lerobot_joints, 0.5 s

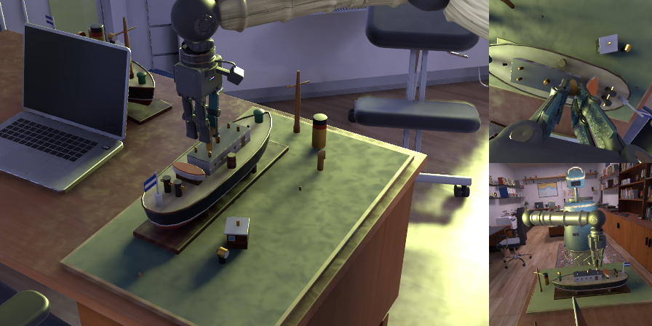R joints 103 3 86 77 -78 -90 58, 756 241 927, 1 -1 -100, -29 96 -1, 14. Torso joints 495. Camera -208 948 1657, 63 -53 -56, -65 -76 -2
{"j1.pos": 103.0, "j2.pos": 2.7, "j3.pos": 86.2, "j4.pos": 77.5, "j5.pos": -77.7, "j6.pos": -90.0, "j7.pos": 57.6, "grip.pos": 13, "t1.pos": 494.9}

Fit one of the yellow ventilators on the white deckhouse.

{"j1.pos": 102.7, "j2.pos": 2.9, "j3.pos": 85.9, "j4.pos": 77.7, "j5.pos": -77.8, "j6.pos": -89.6, "j7.pos": 57.2, "grip.pos": 0, "t1.pos": 494.9}
